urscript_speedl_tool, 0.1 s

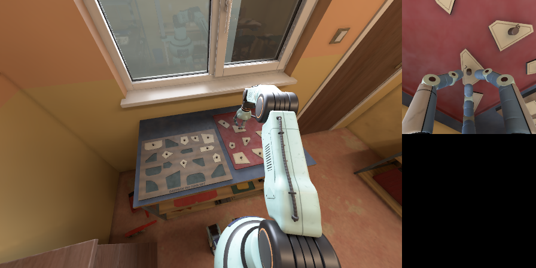R 278 705 640, 0 100 1, -87 0 -49, 26, tips 0 -21 146, 18 10 146, -19 10 147. Base. Head -13 52. Camera 754, 0 78 62, 100 0 0

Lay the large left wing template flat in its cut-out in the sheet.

speedl(in_tool([0.002, 0.001, 0.062, 0.00, 0.00, 0.00]), a=5)
rq_move(224)
set_thumb([0.000, 0.000, 0.000])
set_index([0.000, 0.000, 0.000])
set_middle([0.000, 0.000, 0.000])
set_base([0.000, 0.000, 0.00])
set_head([0.00, 0.00])
